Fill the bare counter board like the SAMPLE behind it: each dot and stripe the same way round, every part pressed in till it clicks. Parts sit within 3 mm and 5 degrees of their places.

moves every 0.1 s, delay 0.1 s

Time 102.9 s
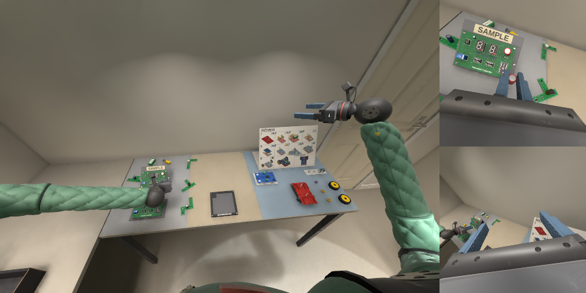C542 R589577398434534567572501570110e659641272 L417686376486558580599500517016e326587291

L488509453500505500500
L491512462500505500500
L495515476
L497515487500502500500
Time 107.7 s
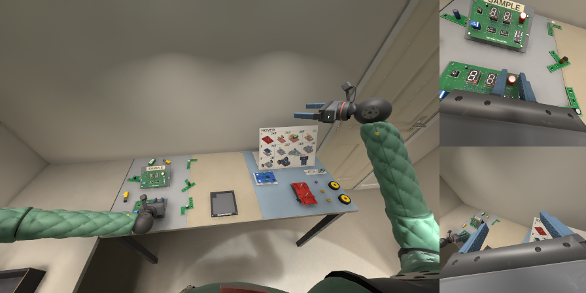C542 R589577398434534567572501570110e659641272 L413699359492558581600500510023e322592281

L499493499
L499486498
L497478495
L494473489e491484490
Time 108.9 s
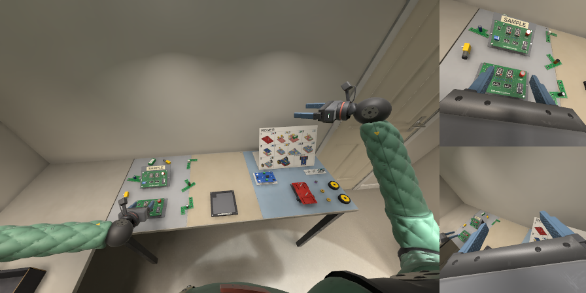C541 R589577399434534567572501570110e659641273 L404681344492558581600500510100e311579260

hold
hold
hold
hold
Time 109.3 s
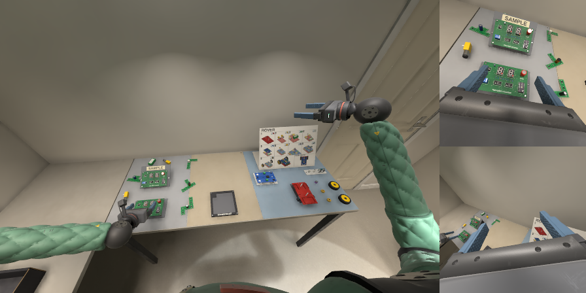C541 R589577398434534567572501570110e659641272 L404681343492558581600500510100e311579259

hold
hold
hold
hold
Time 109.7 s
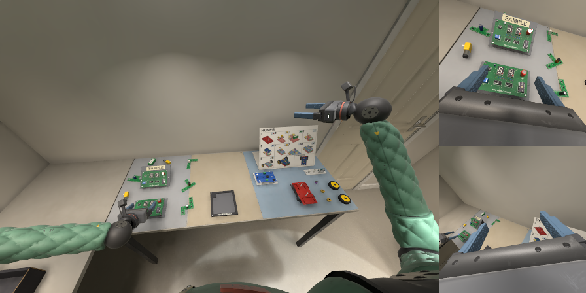C541 R589577398434534567572501570110e659641273 L404681343492558581600500510100e311579260

hold
hold
hold
hold
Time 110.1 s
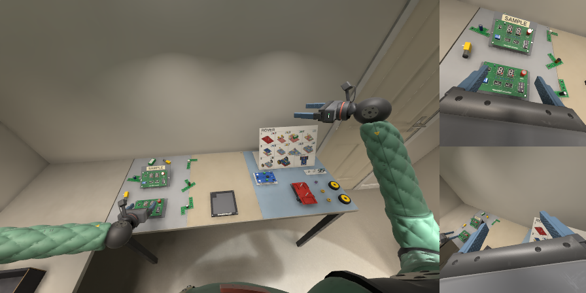C541 R589577398434534567572501570110e659641273 L404681343492558581600500510100e311579259

hold
hold
hold
hold
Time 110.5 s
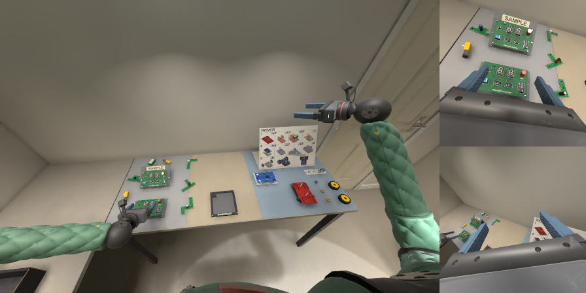C541 R589577398434534567572501570110e659641273 L404681343492558581600500510100e311579260

done
